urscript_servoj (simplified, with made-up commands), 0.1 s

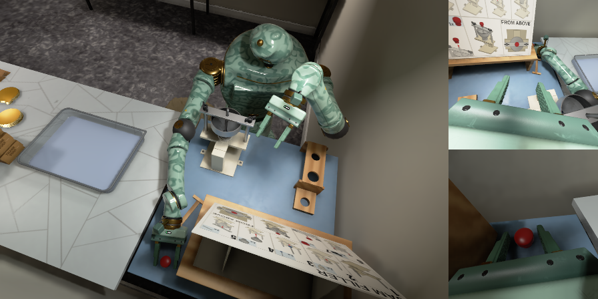R joints 104 22 -65 30 55 -33 -147, 947 -352 21, 89 -8 -45, -10 -99 -2, 56. L joints 120 3 -40 95 105 -132 -95, 619 -42 305, 61 -45 -65, -59 -80 0, 56. Torso joints 56. Base. Camera 1014 -197 875, -52 3 -85, -3 100 5
right: servoj([1.8161, 0.3882, -1.1356, 0.5300, 0.9543, -0.5827, -2.5665])
right: rq_move(125)
left: servoj([2.0875, 0.0510, -0.7041, 1.6580, 1.8316, -2.3085, -1.6578])
left: rq_move(126)
set_torso([0.056])
set_base([0.000, 0.000, 0.0000])

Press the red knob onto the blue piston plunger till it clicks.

right: servoj([1.8164, 0.3880, -1.1349, 0.5271, 0.9585, -0.5821, -2.5721])
right: rq_move(218)
set_base([0.000, 0.000, -0.0001])
